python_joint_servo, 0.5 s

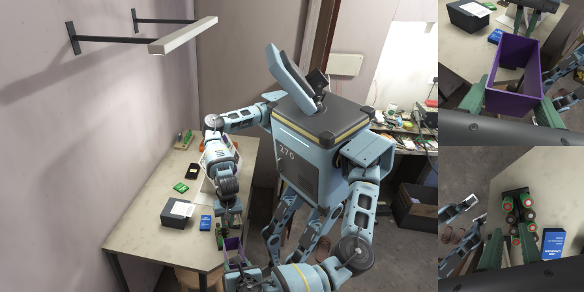R joints 106 7 -107 85 93 -72 7, 453 22 110, 0 1 -100, 95 -32 -1, 24. L joints 80 38 -71 56 -47 88 -99, 530 207 143, -27 -82 -50, -95 32 -1, 59. Torso joints 487. Base. Camera 833 641 973, -40 -73 -55, -87 49 -1
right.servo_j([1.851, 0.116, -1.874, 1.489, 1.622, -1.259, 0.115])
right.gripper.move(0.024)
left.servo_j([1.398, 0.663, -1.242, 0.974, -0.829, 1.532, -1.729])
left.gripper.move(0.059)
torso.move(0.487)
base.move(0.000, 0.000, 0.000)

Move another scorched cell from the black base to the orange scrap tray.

right.servo_j([1.783, 0.085, -1.894, 1.417, 1.585, -1.224, 0.104])
left.gripper.move(0.050)
